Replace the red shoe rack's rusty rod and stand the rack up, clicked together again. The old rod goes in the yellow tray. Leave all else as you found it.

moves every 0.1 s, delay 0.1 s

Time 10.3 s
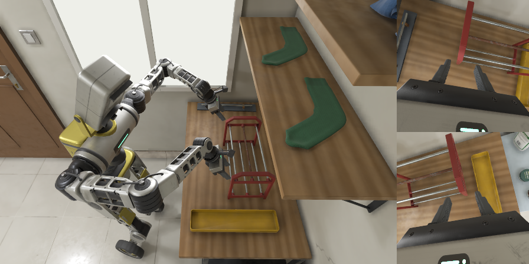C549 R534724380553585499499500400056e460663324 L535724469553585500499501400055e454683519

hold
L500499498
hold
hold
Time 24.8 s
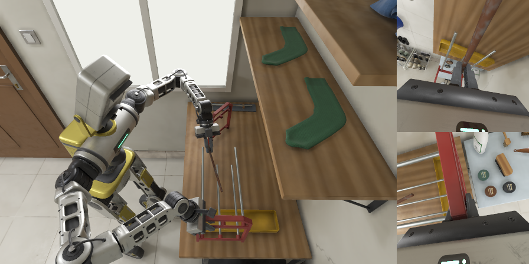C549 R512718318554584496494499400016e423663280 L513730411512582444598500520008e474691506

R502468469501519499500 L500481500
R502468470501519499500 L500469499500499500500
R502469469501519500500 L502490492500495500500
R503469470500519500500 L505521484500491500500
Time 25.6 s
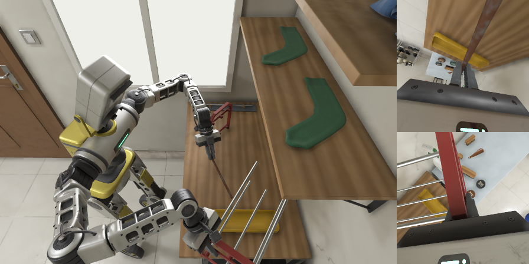C549 R514692291542584467440499420016e423653284 L516735402521582447592501539008e481695499

L510523469500481500500
L510521470500481500500
R500500501500500499500 L510520470500481500500
L510519470500481500500
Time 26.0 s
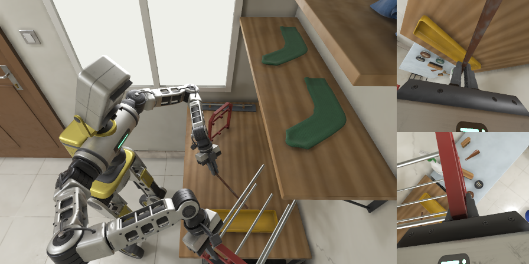C549 R514690290541585466438499422016e423652284 L521746388535582456578501562008e490702484

L510518470500481500500
L509518470500481500500
L509518470501481500500
L509518471501481500500
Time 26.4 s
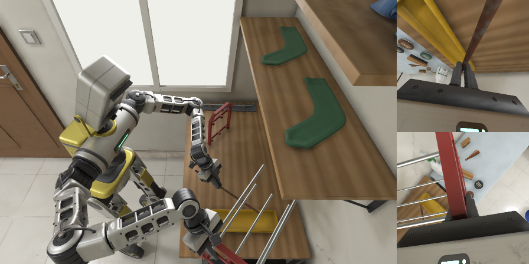C549 R514690290541584466438499422016e423652284 L525754375546583467558501582008e494710465

L509518471500481500500
L508517471500482500500
L508517470500482500500
L508518470500481501500e492498449
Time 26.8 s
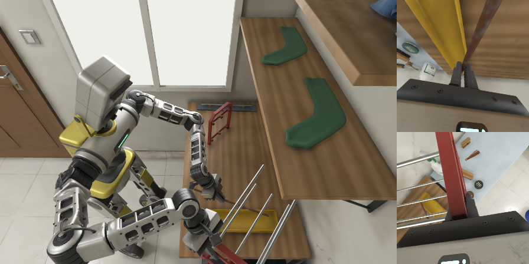C549 R514690290541584466438499422016e423652284 L529762363552583482533500595008e493715444

L508519471500481501500e491490447
L508516473500483500500e488487449
L505510483500490500500e490492467
L502502494e496497489
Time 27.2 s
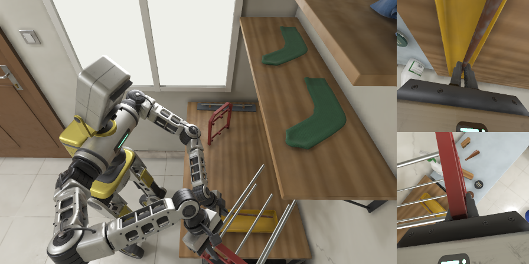C549 R514690290541584466438499422016e423652284 L532770350554584497506499600008e489713422

L500500500499499500500e500499500
L500500501
hold
R500499500500500499500
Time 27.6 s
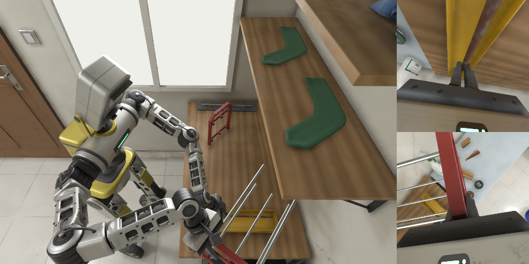C549 R514690290541584466438499422016e423652284 L532770349554584499502500600008e488712419

R500499500
hold
L500502500
L500514501
L500527502500501499500
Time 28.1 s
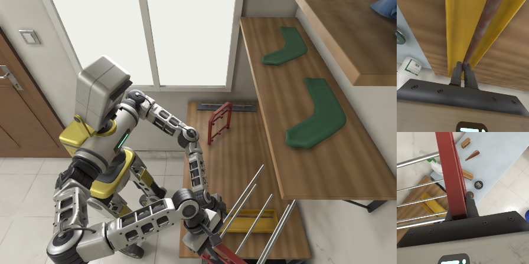C549 R514690290542584466438499422016e423652284 L533771349554584499502500600008e488712419

L500533502e493509495
L500532501e493506492
L499525500
L499517500500500500518
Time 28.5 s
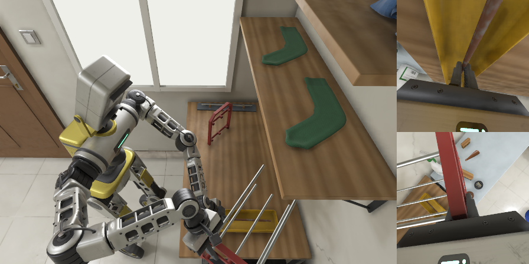C549 R514691290542584466438499422016e423652284 L533785349555583499503500600008e485715417

L500507500
L500502500
hold
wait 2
L500478501
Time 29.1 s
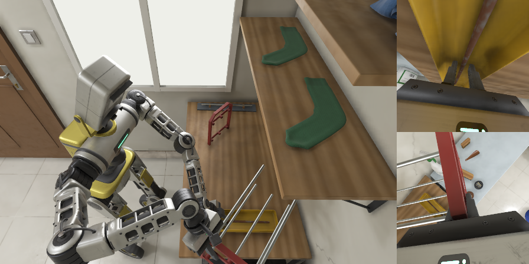C549 R514690290542584466438499422016e423652284 L533788349555583498503500600026e483717415

L500457504
L500452517501500500500
L499461532503500500500
L499470543503500500500
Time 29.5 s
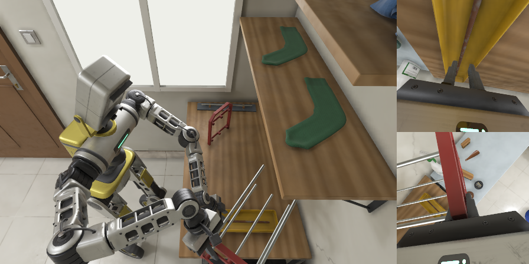C549 R514690290542584466438499422016e423652284 L532774352555583499503500600026e489711422

L499475547503500500500
L499477550504500500500
L498477550504500500500
L498477550504500500500
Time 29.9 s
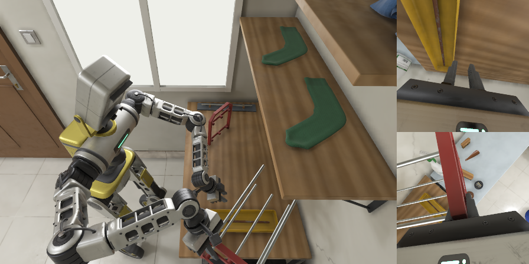C549 R514690290542584466438499422016e423652284 L532762371556583502503495600026e497706441

L499478550504500500500
L499478550504500500500
L499477550504500500500
L499477550504500500500
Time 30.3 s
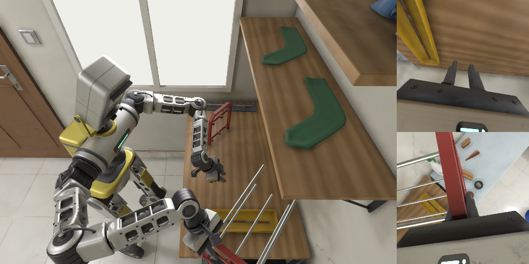C549 R514690290542584466438499422016e423652284 L531753392556583506504490599026e498700461

L499477550504500500500
L498477550504500500500e486483544
L498477549504500499500e483483543
L499478549504500499500e480483540
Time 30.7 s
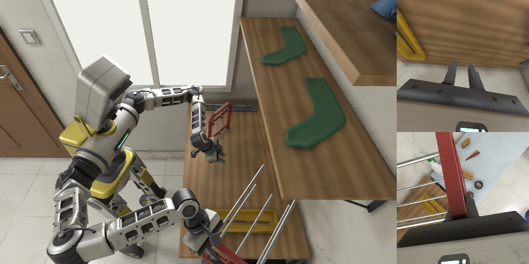C549 R514690290542584466438499422016e423652284 L531743414556582510504485599026e494694480

L499478549504500500500
L498477549504500500500
L498477549503501500500
L499477549503500500500
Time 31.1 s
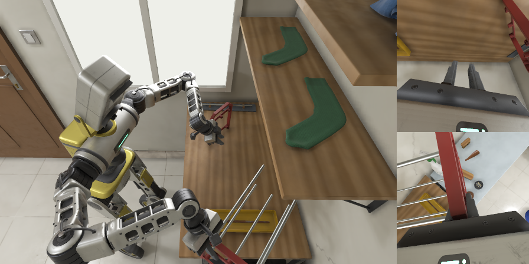C549 R514690290542584466438499422016e423652284 L530733435557581515505479598026e483687497

L499477549504500500500
L499477549504500500500
L498477549504500499500
L498478549504500499500
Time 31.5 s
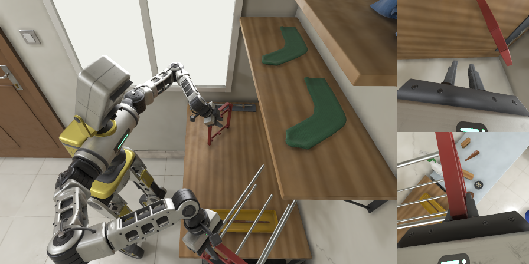C549 R514690290542584466438499422016e423652284 L530723456557580518505474597026e468684511

L498481550504500500500
L499487552503500500500
L499495553503500499500
L499506553503500499500
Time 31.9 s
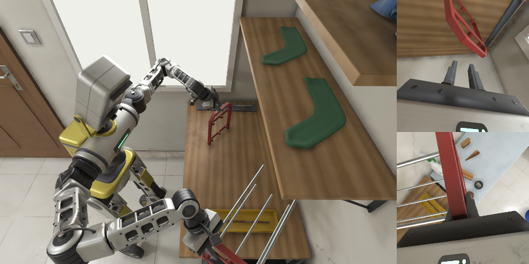C549 R514690290542584466438499422016e423652284 L529715477558578522505470595026e451682520

L498515550503501500500e464503508
L498525546503501500500e469503506
L499531543e474501504
L499535540502500499500e480498502
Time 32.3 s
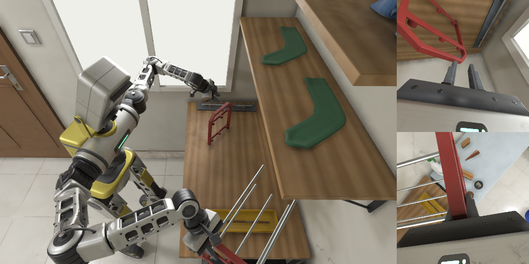C549 R514691290541584466438499422016e423653285 L529721499559577524506466594026e436683524

L498537539e485498501
L498537538502500500500e489499501
L499537538
L499538537502500500500
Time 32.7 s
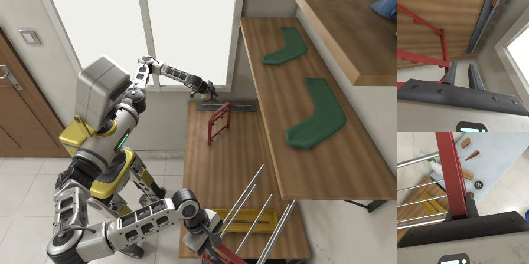C549 R514690290542584466438499422016e423652284 L528736516559576526506463593026e428682524

L499537538
L499537538501500499500
L498537538502500499500
L498537538
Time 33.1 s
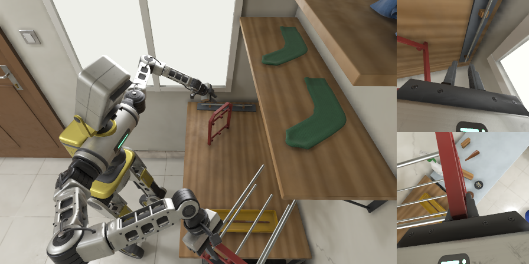C549 R514690290542584466438499422016e423652284 L528753532559575528506461592026e430682524

L499535535501500500500
L500521522501500500500
L500507507
hold
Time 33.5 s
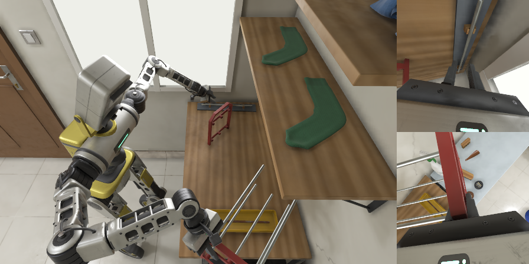C549 R514690290542584466438499422016e423652284 L528766546560575529506459591026e437683524

hold
hold
L508512506501499500500
L515524511502498500500
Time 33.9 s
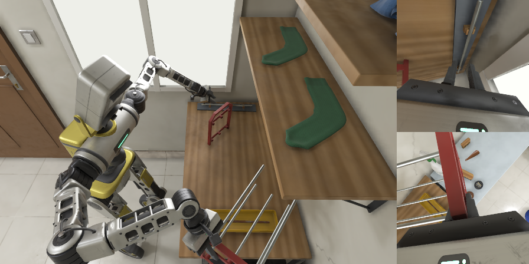C549 R514690290542584466438499422016e423652284 L528766546560575530506459591026e437683524

L520529513502498500500
L521527513
L520524511
L517522510e531517484
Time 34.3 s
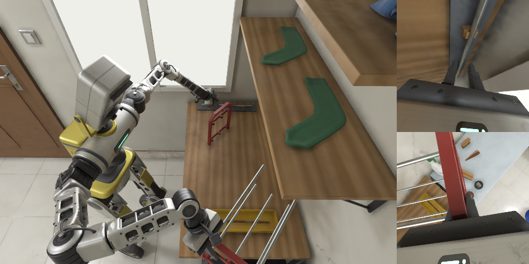C549 R514690290542584466438499422016e423652284 L536777551559574533504457590026e453687519

L512517507e520516488
L507511505e512512492
L505503502
L501501501
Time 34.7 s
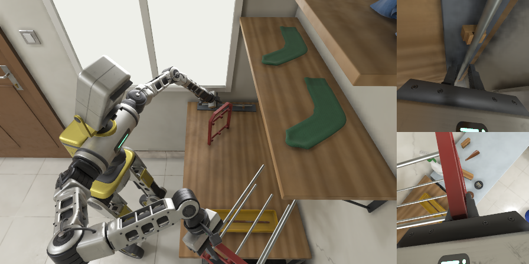C549 R514690290542584466438499422016e423652284 L541785554559574532504457590026e463693514

hold
L500501500501500500474
hold
hold
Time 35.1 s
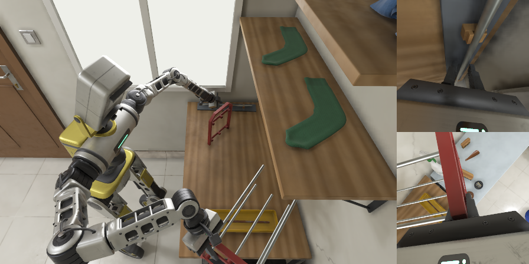C549 R514690290542584466438499422016e423652284 L542785554559573533504457590020e463694514

hold
hold
hold
R502517515500494499500 L500486501
R503535530500487499500 L500472500
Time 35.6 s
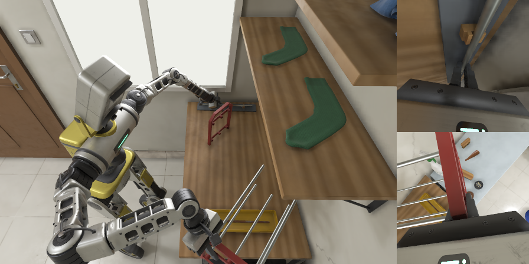C549 R514691290542584466438499421016e423652284 L542785554559573533504456590008e463694514

R501544536501484499500 L498464494499501500500
R501541536501484499500 L497461485499503501500
R501540536501485500500 L495458477499504501500
R502538537500484500500 L495458471498505501500
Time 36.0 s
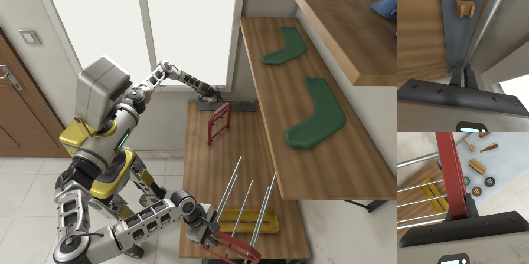C549 R515709305549584476458499409016e425658283 L541769550559574531506457590008e453687519

R502534538500484499500e512509504 L495458469498506501500
R502530539501483499500e513506506 L495457468498507501500e474494505
R501524540501483500500e514506507 L495457468499506501500
R501519541501482500500e514508507 L494458468499506502500
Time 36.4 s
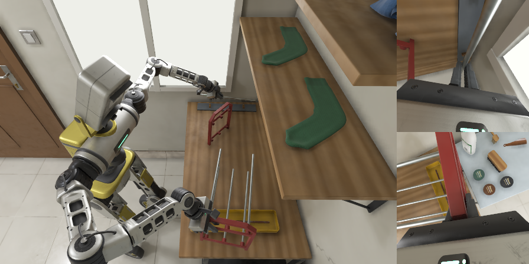C549 R516723322554584489481499402016e430662284 L538750537560576524515460590008e438685523

R501513541501482499500 L495458467498506502500
R501509541501483499500 L494459466498506501500
R501507541501483499500 L494461463498507501500
R501505539501484500500 L493465461498509502500
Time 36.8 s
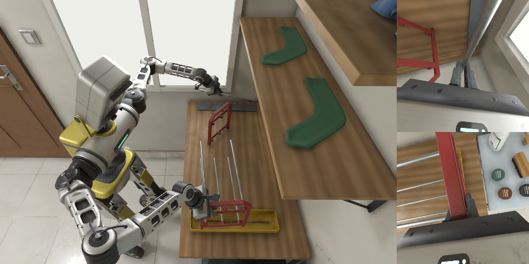C549 R516729339555584503507498400016e436665288 L535733522561578517524462589008e432684524

R500503524501490500500 L493471456497511503500
L492476452496513503500
R500499500 L491482448495514503500e506502501
R500499500501500500500 L490488446495515504500e509504498
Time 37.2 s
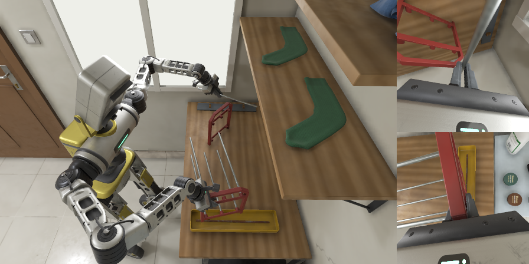C549 R517731348554584510520499402016e440666291 L532721503559581503540467586008e431683524

L490494445495516504500
L490497445495517504500
L489498444495517504500
L489498445495517504500
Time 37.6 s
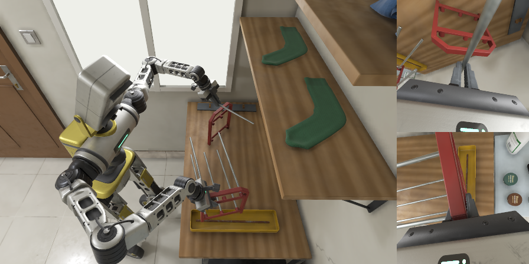C549 R517731348554584510520499402016e440666291 L527718480553584484561476575008e436684524

L488499445495517504500
L488498445495517504500
L488498445495516504500
L488498445495516504500
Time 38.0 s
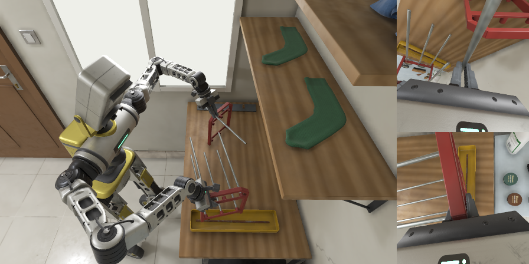C549 R517731348554584510520499402016e440666291 L522717456541585466579485559008e445683522

L488497445495517504500
L488497445495517504500
L487498446495517504500
Re499500499 L488499448495516504500e533496481
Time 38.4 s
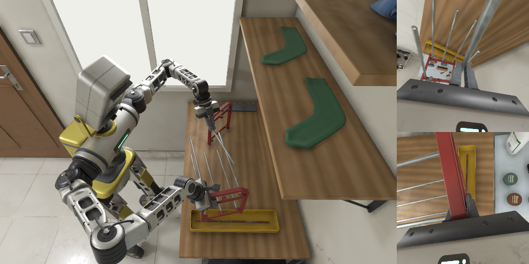C549 R517731348554584510520499402016e440666291 L517716432526584452592494538008e459682517

L490508455496514503500
L493518464497510502500
L496530479498505501500
L499533491
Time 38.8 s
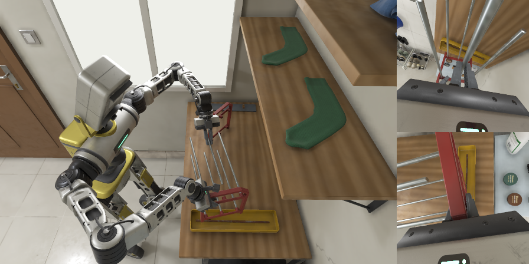C549 R517731348554584510520499402016e440666291 L513721414512582445598499521008e471682509

L500522498
L500508500500500500500
hold
hold
hold
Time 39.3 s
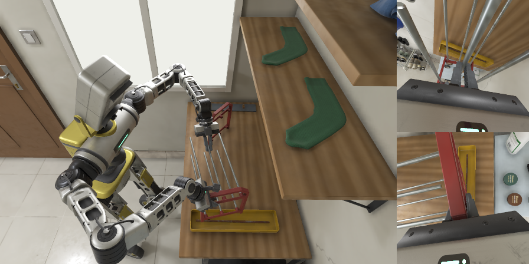C549 R517731348554584510520499402016e440666291 L513729413512582444598499520008e473685508

L503499489
L506498478
L506498478
L504499485
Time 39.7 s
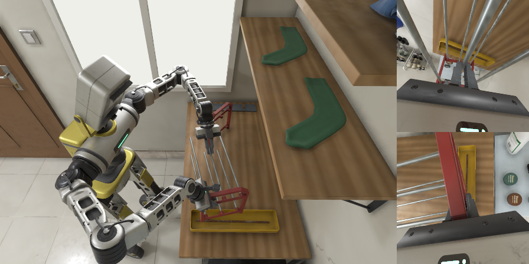C549 R517731348554584510520499402016e440666291 L514729407512582444598500520008e477685505

L502499489
L502500490
R500500500502499500500 L502500489
R500500500502498500500 L502500489
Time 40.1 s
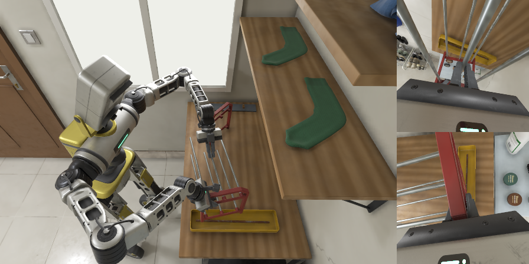C549 R517731348554584510520499402016e440666291 L515729402512582444598499520008e481685500

R499499502502497500500 L502500490
R499498505502496500500 L502499490
R498498508502495500500 L502499489e507497492
R498498509503494499500 L502499488e507496492
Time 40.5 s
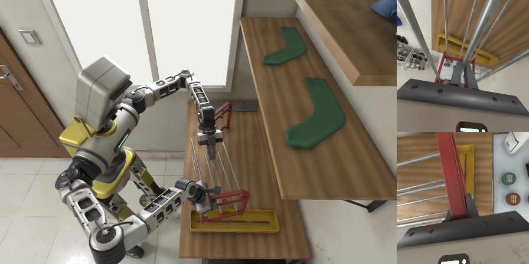C549 R517731345553584509520499402016e440666290 L516729400512582445598500521008e483685498

L501499489
hold
hold
R497499514
L500498493
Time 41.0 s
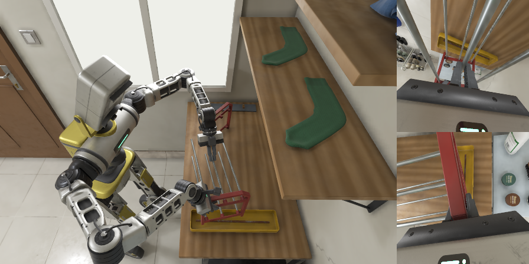C549 R517731344553584510520499402016e439666289 L516729399512583446598499521008e484684496

R497499513502496500500 L499498498
R497499513501498500500 L498499504
R498499510501499500500 L497499508
R499499506501500500500 L497499509
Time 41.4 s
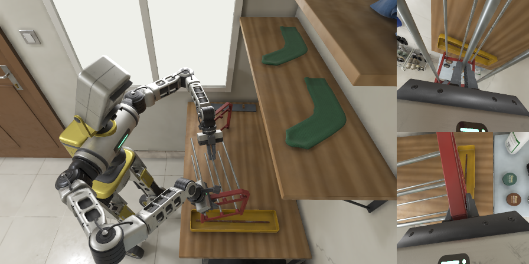C549 R517731347553584510520499402016e440666290 L516729401512583445598499521008e483684498

L498499507
L499499504
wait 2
L500499501
L500500500499501500529
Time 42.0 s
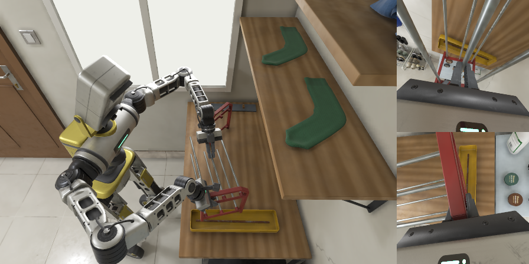C549 R517730348553584510521499402016e440666291 L515729403512582445598499521008e481684500

hold
L500500500499500500500
hold
hold
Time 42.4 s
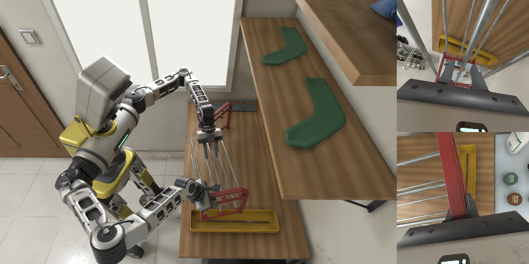C549 R517731348553584510520499402016e440666291 L515729402512582444598499520037e481684500

R500499500501500499500
L499497503
L497484514500500499500
R499500497 L494473526500501497540
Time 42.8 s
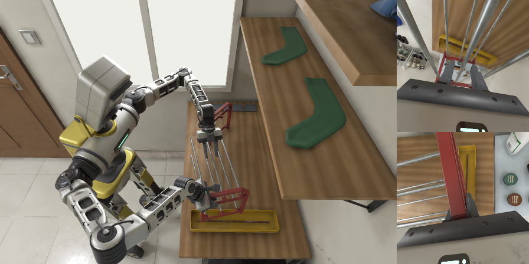C549 R517731347554584510520499402016e440666291 L515728404512582444598500520037e481684500

R497498479501502500500 L490487536500502492540
R495497458501503500500 L488511540501502487540
R495497447501504500500 L488525540501502483512
R498497449501505499500 L488528539501503482500
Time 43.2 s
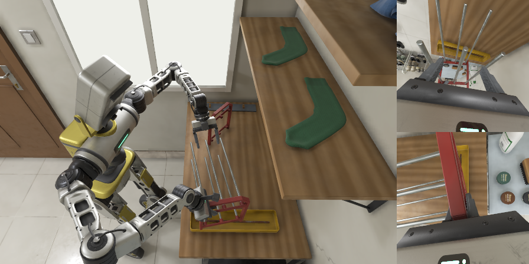C549 R515730336553584509518499402016e435667286 L511726419523580444597485518088e468684512

R511495462501505499500e489500493 L487530540501504483500
R521493477501504500500 L487529540501504483500
R517494490 L488527540500503482500
R506498497 L487525539500503482500e449491507
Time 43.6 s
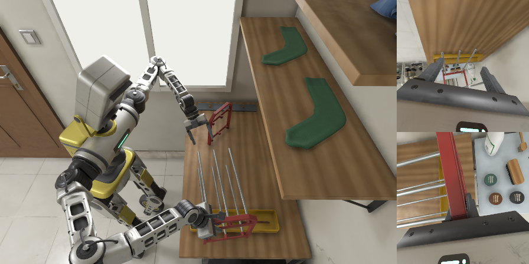C549 R520728321554584506512499401016e429667282 L506738436540572443591460513088e444683522

L486520535501503484500e457490503
L487515531500503485500e470481500
L491512529501501487500e490469497
L493506522501501489500e505465495
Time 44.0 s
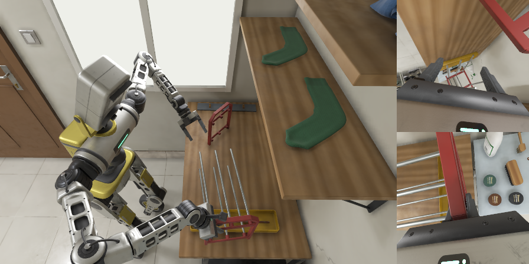C549 R521728321554584506512499401016e430667282 L500746451554561441579440510088e426677524

L492503515500502492500e507474495
L492502514500502493500e502486496
L492502516501502491500e498490498
L489501523501502488500e496490497
